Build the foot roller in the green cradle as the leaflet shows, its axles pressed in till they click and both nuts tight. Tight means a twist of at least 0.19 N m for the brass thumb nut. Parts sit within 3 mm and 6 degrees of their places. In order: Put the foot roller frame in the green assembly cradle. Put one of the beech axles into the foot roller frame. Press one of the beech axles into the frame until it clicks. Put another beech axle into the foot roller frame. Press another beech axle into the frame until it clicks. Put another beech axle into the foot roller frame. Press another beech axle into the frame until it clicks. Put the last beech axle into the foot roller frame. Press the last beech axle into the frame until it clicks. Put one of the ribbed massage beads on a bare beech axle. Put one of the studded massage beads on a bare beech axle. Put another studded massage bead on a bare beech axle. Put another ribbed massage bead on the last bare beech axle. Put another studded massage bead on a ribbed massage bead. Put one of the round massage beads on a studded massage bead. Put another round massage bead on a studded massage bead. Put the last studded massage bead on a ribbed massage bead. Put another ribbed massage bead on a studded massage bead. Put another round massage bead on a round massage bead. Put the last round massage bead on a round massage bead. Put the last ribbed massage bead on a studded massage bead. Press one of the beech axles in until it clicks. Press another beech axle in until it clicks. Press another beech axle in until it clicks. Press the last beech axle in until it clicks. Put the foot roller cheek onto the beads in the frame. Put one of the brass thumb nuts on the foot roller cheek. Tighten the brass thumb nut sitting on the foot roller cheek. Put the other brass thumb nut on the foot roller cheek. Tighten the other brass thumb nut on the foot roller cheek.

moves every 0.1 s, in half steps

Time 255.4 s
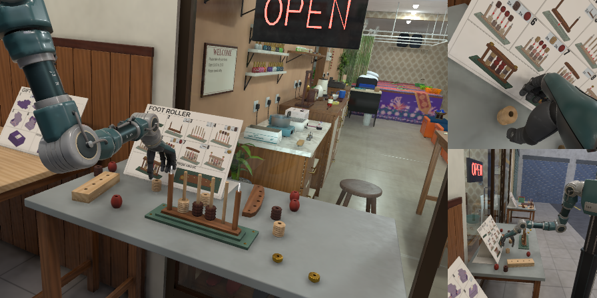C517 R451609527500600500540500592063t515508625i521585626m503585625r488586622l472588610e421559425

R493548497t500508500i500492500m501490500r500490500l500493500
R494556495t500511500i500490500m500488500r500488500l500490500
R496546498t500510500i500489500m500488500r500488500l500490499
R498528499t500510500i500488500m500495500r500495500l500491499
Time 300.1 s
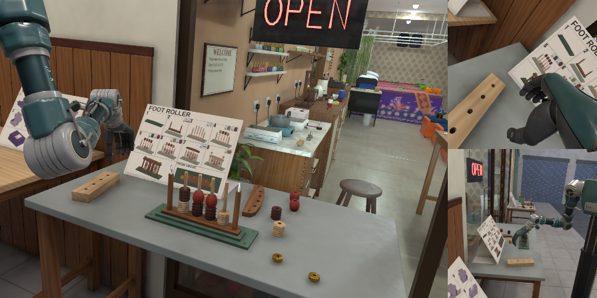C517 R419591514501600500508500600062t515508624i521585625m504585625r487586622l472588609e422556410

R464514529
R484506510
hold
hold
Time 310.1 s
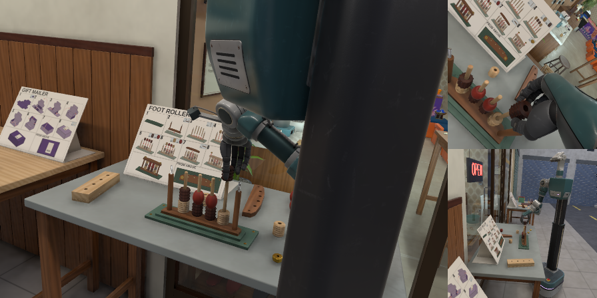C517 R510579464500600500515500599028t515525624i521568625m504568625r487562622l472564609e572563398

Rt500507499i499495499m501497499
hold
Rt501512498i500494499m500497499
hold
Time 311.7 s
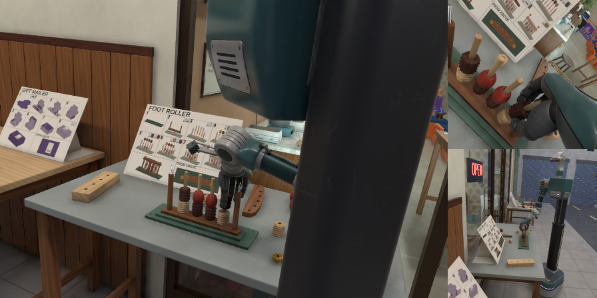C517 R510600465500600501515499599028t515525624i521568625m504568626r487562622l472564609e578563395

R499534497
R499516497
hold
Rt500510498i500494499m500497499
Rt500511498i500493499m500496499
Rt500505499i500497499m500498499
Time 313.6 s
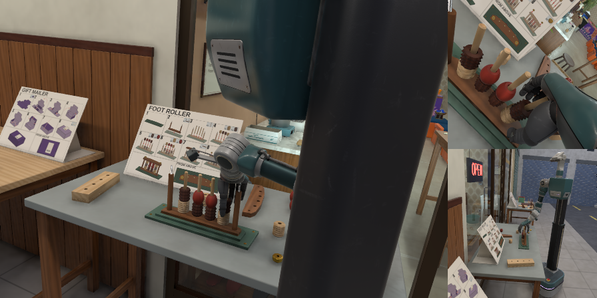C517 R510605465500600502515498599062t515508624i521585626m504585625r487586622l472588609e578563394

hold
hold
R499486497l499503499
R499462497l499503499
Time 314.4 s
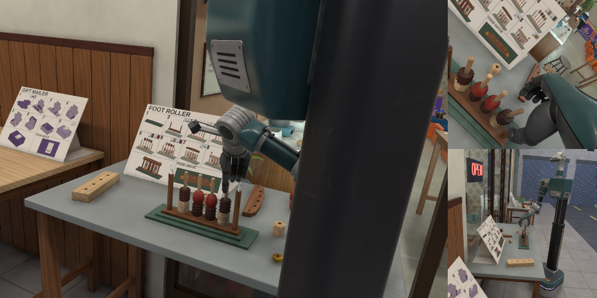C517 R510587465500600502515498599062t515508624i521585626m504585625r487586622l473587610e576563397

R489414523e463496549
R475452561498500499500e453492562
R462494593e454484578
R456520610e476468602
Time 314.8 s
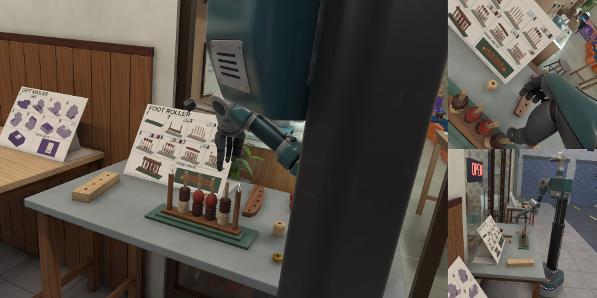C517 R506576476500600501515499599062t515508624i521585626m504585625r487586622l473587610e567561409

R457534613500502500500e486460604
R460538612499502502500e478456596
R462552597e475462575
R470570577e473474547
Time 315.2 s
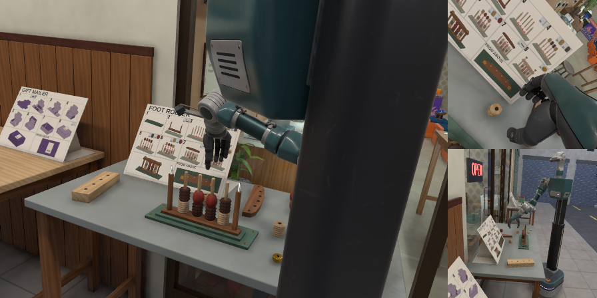C517 R498584499500600500515500599062t515508624i521585626m504585625r487586622l473587610e563553429

R481588549e476488517
R491598520
R498592504502500501500
R500576496
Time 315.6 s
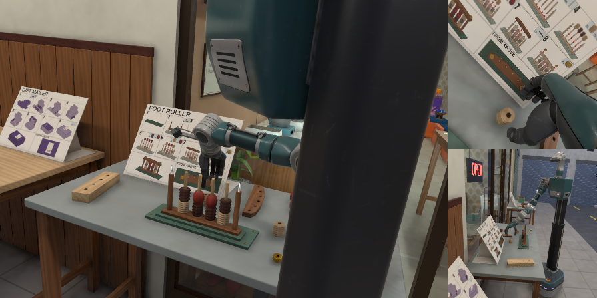C517 R495605506500600499515500599062t515508624i521585626m504585625r487586622l473587610e559552430

R500548496
R500522496
hold
hold
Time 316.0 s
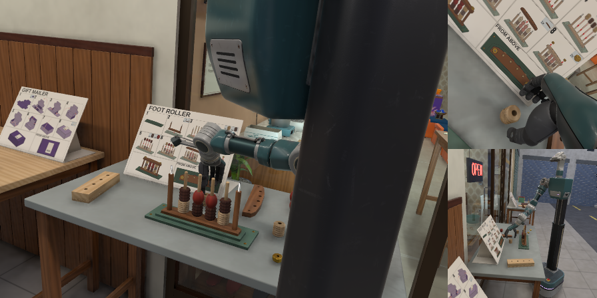C517 R495609505500600500515500599062t515508624i521585626m504585625r487586622l473587610e558553429

R499524497t500504500i500498500m500497500r500498500l499501499
R501546498t500509500i500492500m500492500r500492500l499496499
R499552497t500512500i500489500m500488500r500488500l500493499
R499540497t500511500i500488500m500488500r500488500
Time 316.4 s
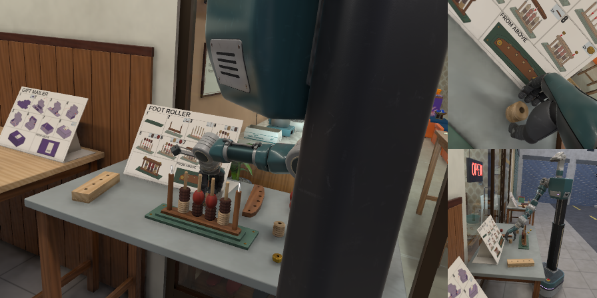C517 R495617506500600500515500599043t515518624i521576626m504576625r487577622l473580609e556553428

R499524497t500510500i500489500m500489500r500489500l500492499
R499508497500500500500t500504500i500494500m500495500r500494500l500490500
Rt500502500i500496500m500496500r500496500l500495500
Rm500499500r500496500l500494500
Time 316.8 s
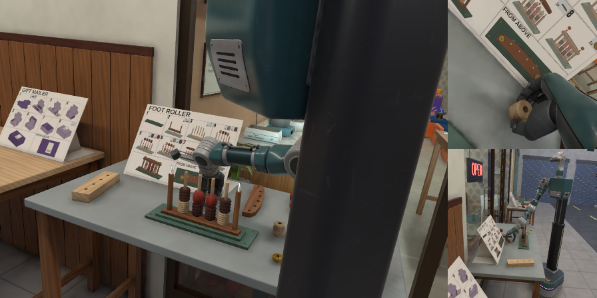C517 R495620505500600500515500599031t515523624i521569626m504569626r487568622l473572609e555553428

Rt500506499i500496499m500498499r500494500l500493500
R499494497t501511497i500494498m500497498
R499470497t501512497i500493498
R501440498t501512497i499492498m500496499r500498500l500498500
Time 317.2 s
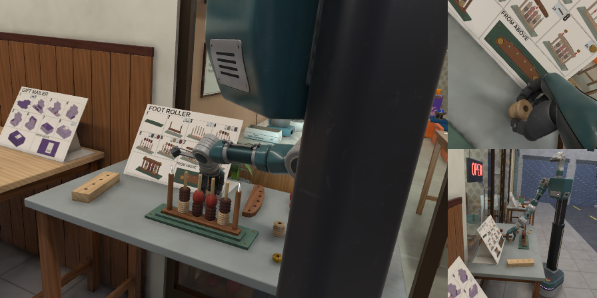C517 R495618505500600500515500599028t515525624i521568625m504568625r487563622l473565609e555553428

R499410497m500495499e522494515
R499392497l500499500
R495382493
R487386481
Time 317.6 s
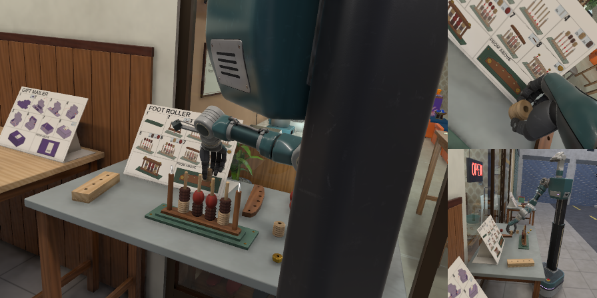C517 R495597505500600500515500599028t515525624i521568625m504568625r487562622l473564609e560552430

R469408445
R447432411
R438452388e466514473
R439460391e464512474
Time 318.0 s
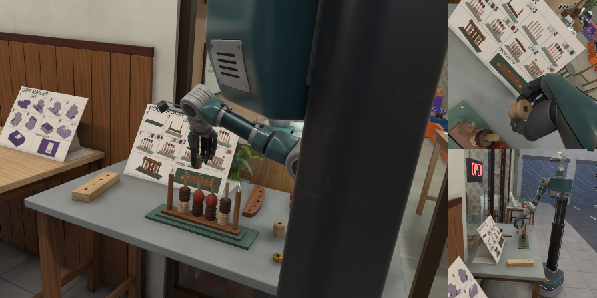C517 R486582490500600500515500599028t515525624i521567625m504568625r487562622l473564609e556553427

R456478417e471508477
R470496448
R485504475
hold
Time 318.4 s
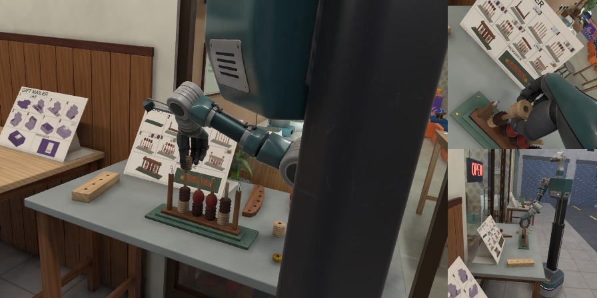C517 R480579478500600500516500599028t515525624i521567625m504568625r487562622l473564609e551555423

hold
R498510495498500499500
R496520494497500501500
R496524494
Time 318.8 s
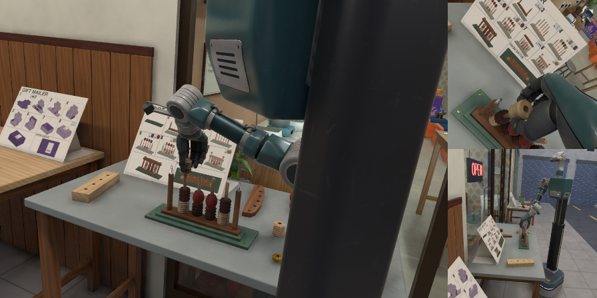C517 R480582477500600499515501599028t515525624i521567625m504568625r487562622l473564609e551555422

R497524496
R499536497t499511497
R499548497
R499552497
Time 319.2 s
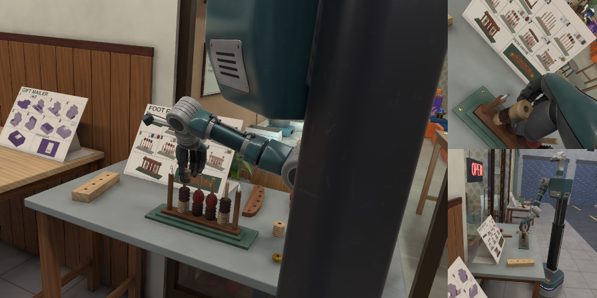C517 R479590477500600499516502599028t514525624i521567625m504568625r487562622l473564609e552556420

R499546497
R499528497500500500500
hold
Rt502511498
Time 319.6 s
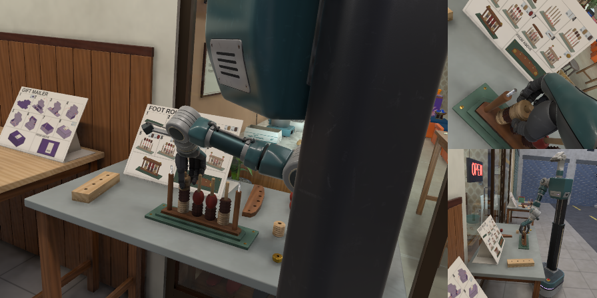C517 R479594478500600499515501599028t514525623i521567625m504568625r487562622l473564609e552557419

hold
Rt502509499i500495499m500497500
Rt500503500i500498500m500499500
Rt499500500i500501500m500501500r500501500l500501500
Rt500499500i500501500m500501500r500502500l500502500
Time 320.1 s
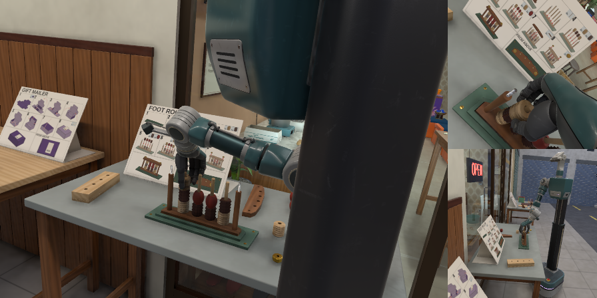C517 R479595478500600499515501599029t514524624i521568626m503568625r487562622l473564609e552557419

Rt500498500i500502500m500502500r500503500l500503500
Rt500498500i500503500m500503500r500503500l500503500
Rt500494500i500507500m500507500r500507500l500507500
Rt501489500i500512500m500512500r500517500l500515500
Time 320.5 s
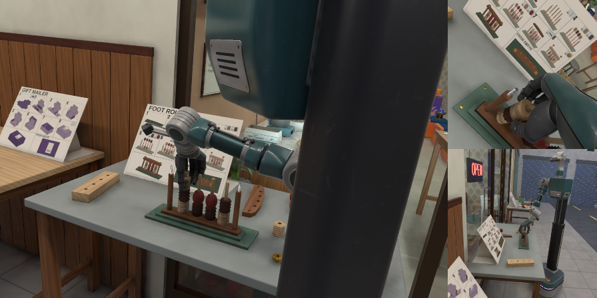C517 R479595477500600498515502599039t514519624i521573625m503574625r487568622l473570609e552557419

Rt501487500i500514500m500513500l499519500
Rr500513500l500514500
Rr500508499
Rm501502500l501502500
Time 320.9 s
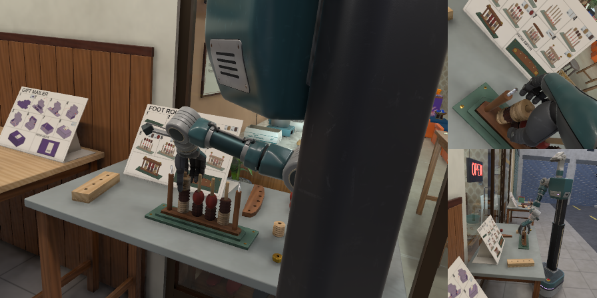C517 R479595477500600498515502599062t515508624i521585625m503585625r487585622l472587609e552557419

R499500497
Rr500501500l500501500
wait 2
R499494497
R499470497
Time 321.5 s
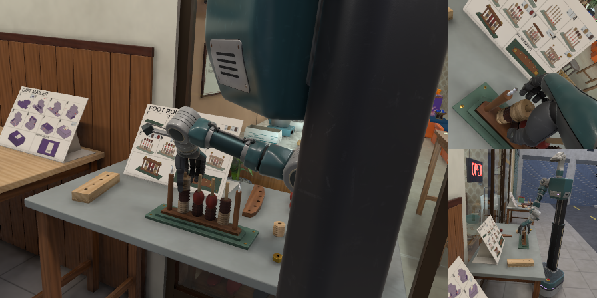C517 R479595477500600498515502599063t515508624i521585625m504586625r487586621l472588609e552557419

R498440499e496492518
R500410500e492486527
R510400503501502498500e492486530
R549434513501508498500e522494519
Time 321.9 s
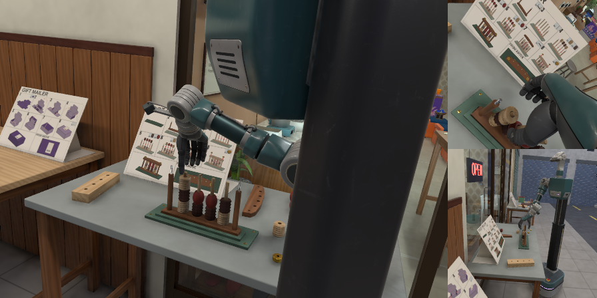C517 R480579478500600499516501599063t515508624i521585625m504586625r487586621l472588609e551555423

R592482526500514500500e556504507
R619522535500520500500e581508492
R623538539500520500500e584506487
R623544539501520498500e584504482
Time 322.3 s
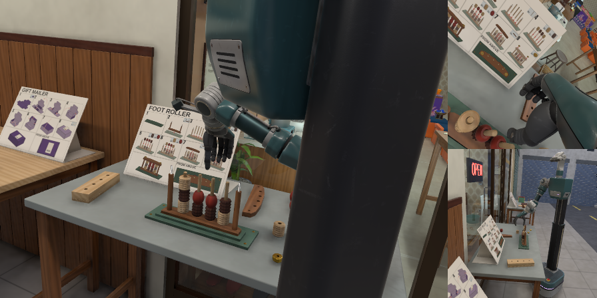C517 R502580485499600499528501596063t515508624i521585625m504586625r487586621l472588609e566556422

R621546538501520498500e581500483
R621544538501520498500
R621544538501520498500
R622544536503520499500
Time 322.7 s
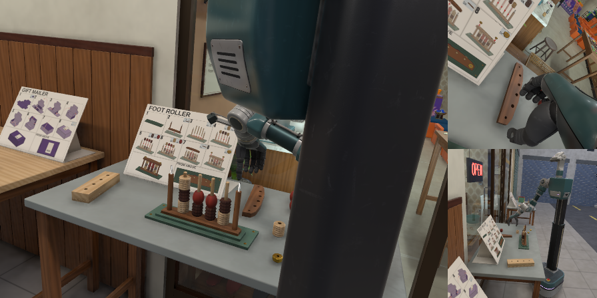C517 R527590493500600499541501591063t515508624i521585625m504586625r487586621l472588609e582556418

R622546536503520499500e565488485
R621544538502520501500e560484491
R621542540502520501500e550484493
R620544537501520498500e542484496
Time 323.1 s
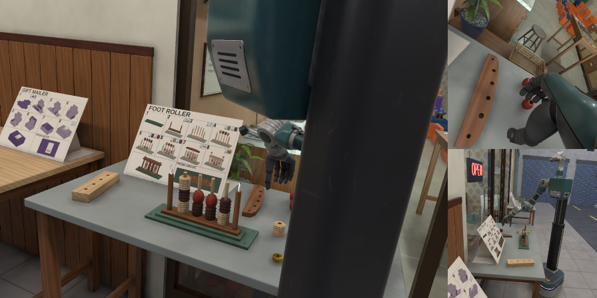C517 R553600501499600499554501584063t515508624i521585625m504586625r487586621l472588609e594553416

R612542534501518498500
R585536525501514498500
R553530514503510499500
R522518506
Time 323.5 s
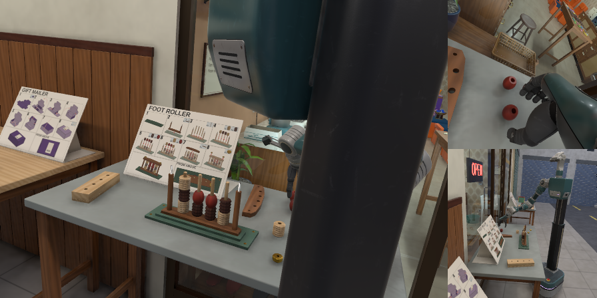C517 R570607507500600499562501579063t515508624i521586625m504586625r487586621l472588609e598551415

hold
R497498496500500500500
hold
hold
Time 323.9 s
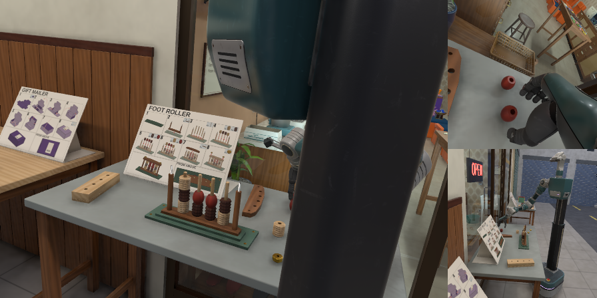C517 R572609507500600500563500578063t515508624i521586625m504586625r487586621l472588609e598551415

R499524502t500504500i500497500m500497500r500497500l500498500
R499548502t500510500i500492500m500492500r500491500l500493500
R497556501t500513500i500488500m500488500r500488500l500489500
R498544499t500512500i500488500m500488500r500488500l500490500
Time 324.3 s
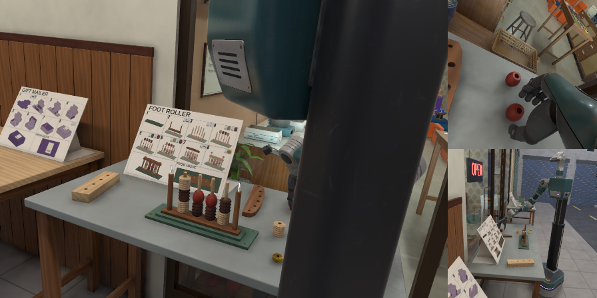C517 R572617508500600499563500578047t515516624i521578626m504579626r487578622l473581610e595552415

R499526497t500510500i500489500m500489500r500489500l500490500
Rt500501500i500498500m500499500r500494500
Rt501506499i500496499m500498499r500496500l500495500
Rt501510498i500494499m500498499r500496500l500495500
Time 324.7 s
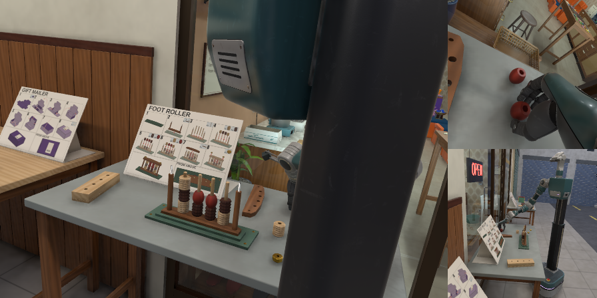C517 R572620508500600500563500578032t515523624i521570625m504571625r487568622l472571610e594553415

Rt501512498i500493499m500495499r500499500l500499500
R497494496t500508499r500497500l500496500
R495472496t501508498i499493498r500497500
R490448493500498500500t501509498m500496499l500496500
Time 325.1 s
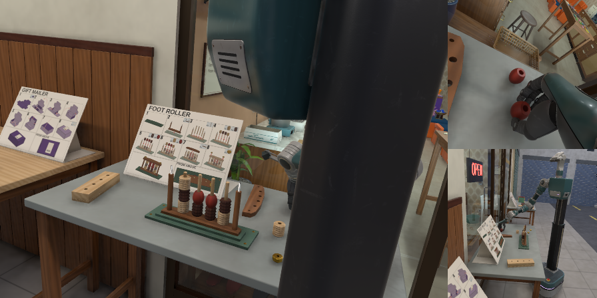C517 R571618508500600500563500578028t515526624i521569625m504569625r487565622l472567610e595553415

R462430482500492500500t501508499r500498500e516492499
R431426469500488500500t501509498i500494499e507498499
R403432458500484500500t501510498r500499500e489506499
R389444454500480500500t501512497i500493499e476512500
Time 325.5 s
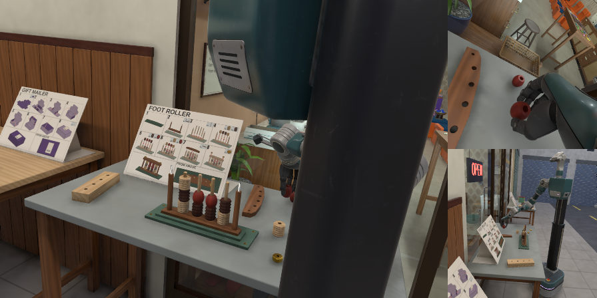C517 R559604503500600500557500582028t515525624i521568625m504568625r487563622l472565610e596553414

R386450452498478499500e468512502
R386450452498478499500e462512506
R386450452500478500500e456512508
R386452450500480500500t500510498e450512512
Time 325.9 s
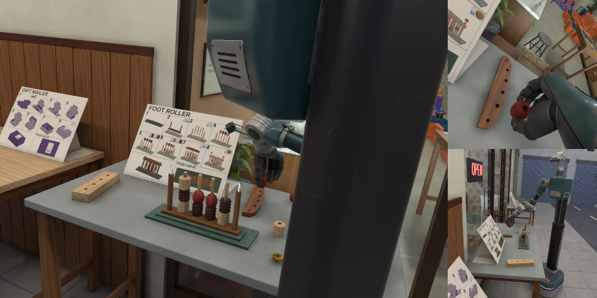C517 R539595494500600500545500589028t515526624i521569626m504569625r487562622l472565610e588555415

R386452450500480500500t500509498
R385452449500478500500t500508498i500494498
R384452451497478501500t500506499i500495499m500498500
R386450452497480501500t500505499i500496499
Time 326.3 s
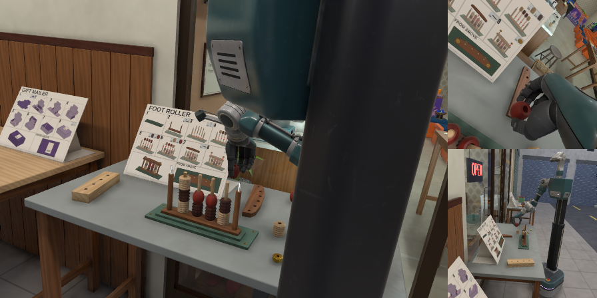C517 R512584484500600500529500596028t515525624i522568625m504569625r487562622l472565610e575558418

R390452452500480500500t501507499e428496521
R397460455500480500500
R427488467500486500500i499495499m500497499
R459516480500492500500t501508498i499494499r500499500l500499500
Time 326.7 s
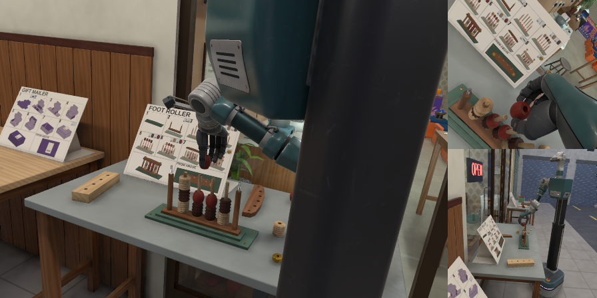C517 R492576475501600500517500599029t515525624i521568625m504569626r487562622l472565610e561557421

R485520490
Ri500495499
R499500497499500502500t500507499
hold
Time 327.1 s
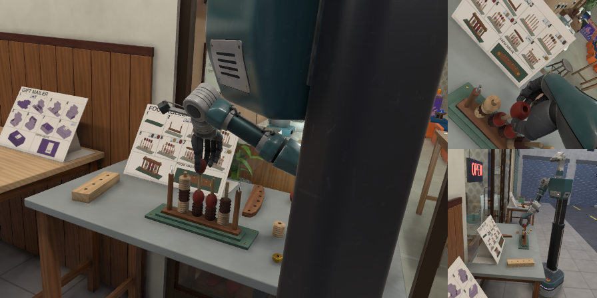C517 R490579474500600500515500599028t515525624i521568626m504568625r487562622l472564610e560557420

hold
R507498499
R512498499498500499500t501505499i499497499
R510498498
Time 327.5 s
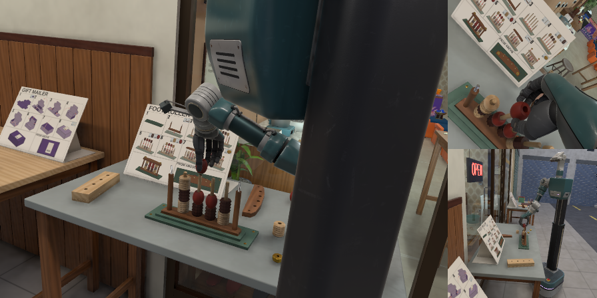C517 R491579475500600500515500599029t515525624i521568625m504568625r487562622l472564610e562557419

hold
R499500497m500498500
hold
R499502497t500506499
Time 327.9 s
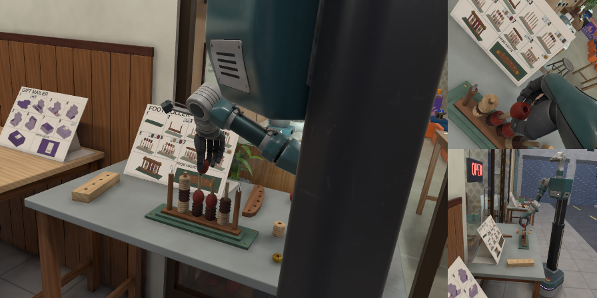C517 R492579475500600499515501599029t515524624i521568625m504568626r487562622l472564610e562557419

R501510498498500499500
R500520500
R500524500498500499500
R499526497t500505499i500497500
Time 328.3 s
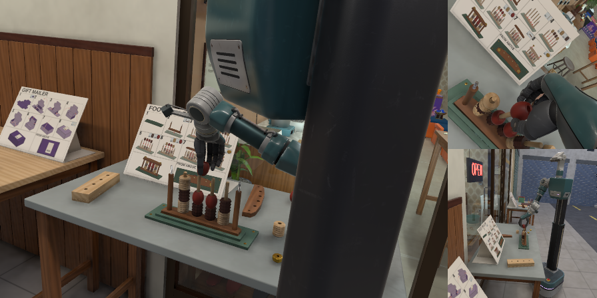C517 R492582475501600498515502599028t515525624i521568625m504568626r487562622l472564610e562558419

R499538497
R499548497m501497499
R499552497t500503500i500498500r500499500l500499500e508504493
R499546497t500501500i501500500m500500499r500506500l500506500e509502495
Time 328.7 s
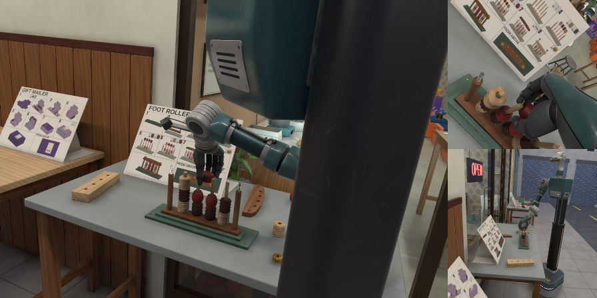C517 R492590475501600497515503599022t515529624i521565625m504566625r487562622l472564610e563559417

R501528498i500501500m500501500
Rt500499500
hold
hold
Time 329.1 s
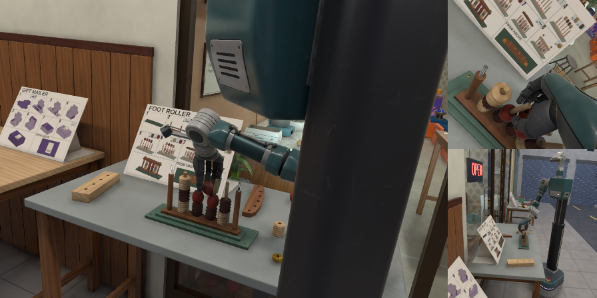C517 R492595475501600497515502599022t515529624i521566625m504567625r487567622l472570610e564559416

Rt500499500
Ri500501500
R497500496t500497500i500502500m500502500r500502500l500502500
R498500495t500494500i500506500m500506500r500505500l500505500
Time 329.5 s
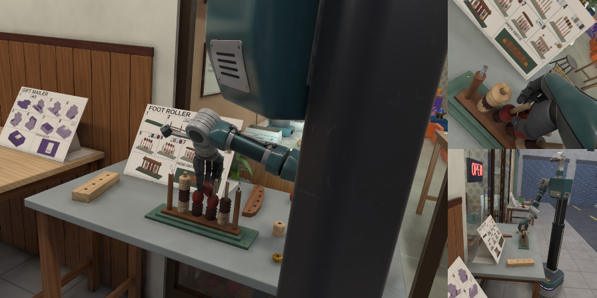C517 R492595475501600497515502599024t515528624i521567625m504567625r487568622l472570610e564559416

R497502492t500491500i500508500m500508500r500507500l500507500
R499502493r500506500
R502502492
R503502493
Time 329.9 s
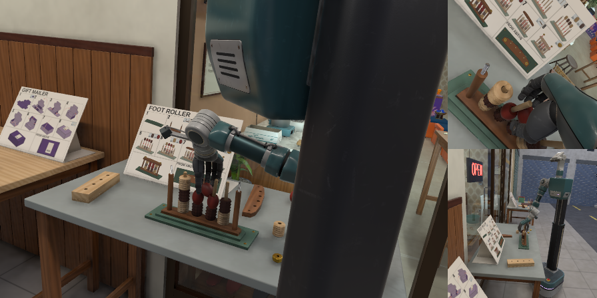C517 R492595474501600497515502599040t515519624i521575625m504575625r487575622l472577610e564559415

R508502493t500499501
R512502493
R516500494
R515498496
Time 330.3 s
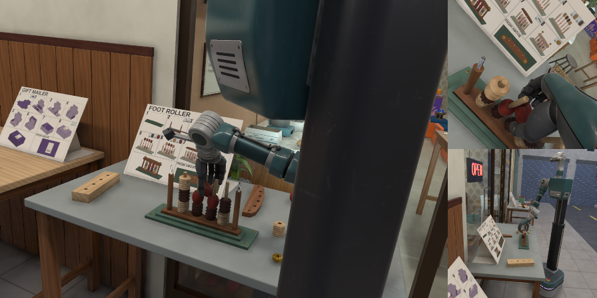C517 R495596473501600497515502599042t515518625i521575625m504575625r487575622l472577610e567560414

R512498497
R511500496
R506500496
hold
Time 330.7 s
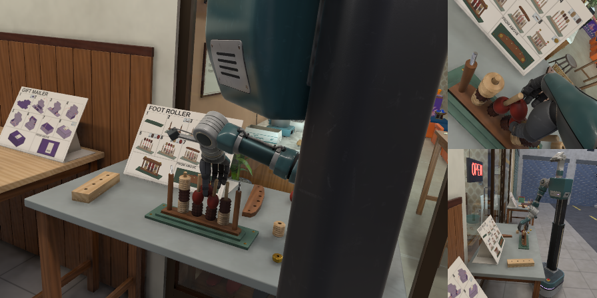C517 R497596473501600497515502599042t515518625i521575625m504575625r487575622l472577610e569560414

hold
R498500499t500503500i500498500m500498500r500498500l500499500
R496502498t500506500i500495500m500495500r500495500l500497500
R496504500r500495500
R496504500t500505500i500495500m500495500r500495500l500497500
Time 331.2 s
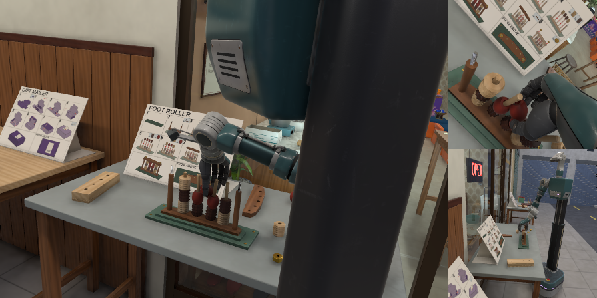C517 R497596473501600497515502599033t515523625i521571625m504571625r487571622l472575610e569560414

Rt500502499i500499500m499500500r500495500l500494500
Rt501507498i500497499m500500499
Rt501511497i500495498m500500499
Rt501512497i500493498m500498499
